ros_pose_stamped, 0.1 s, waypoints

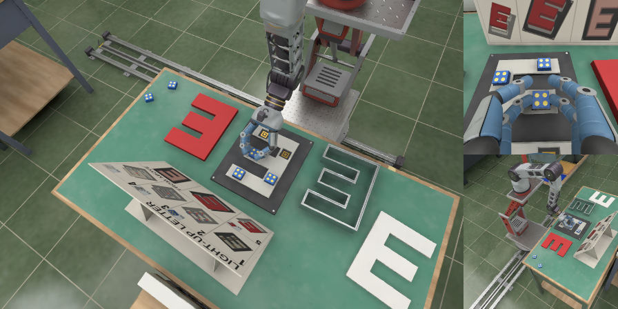R 657 -17 45, 77 -1 -64, -1 -100 0, 23, tips 18 -20 146, 18 19 147, -18 21 147, -18 -21 147. Base. Camera 994 173 801, -35 -29 -89, -52 85 -7
pose: {position: {x: 0.6570, y: -0.0173, z: 0.0446}, orientation: {x: 0.904, y: -0.004, z: 0.427, w: 0.001}}
gripper: {position: 0.0232}
thumb: {thumb_x: 0.0184, thumb_y: -0.0197, thumb_z: 0.1464}
index: {index_x: 0.0184, index_y: 0.0194, index_z: 0.1468}
middle: {middle_x: -0.0184, middle_y: 0.0207, middle_z: 0.1469}
ring: {ring_x: -0.0184, ring_y: -0.0205, ring_z: 0.1468}
base: {forward: 0.0000, left: 0.0000, turn_left: 0.000}

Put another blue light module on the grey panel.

pose: {position: {x: 0.6571, y: -0.0175, z: 0.0444}, orientation: {x: 0.905, y: -0.007, z: 0.426, w: 0.001}}
gripper: {position: 0.0261}
thumb: {thumb_x: 0.0184, thumb_y: -0.0217, thumb_z: 0.1463}
index: {index_x: 0.0184, index_y: 0.0214, index_z: 0.1468}
middle: {middle_x: -0.0184, middle_y: 0.0095, middle_z: 0.1428}
ring: {ring_x: -0.0184, ring_y: -0.0088, ring_z: 0.1431}
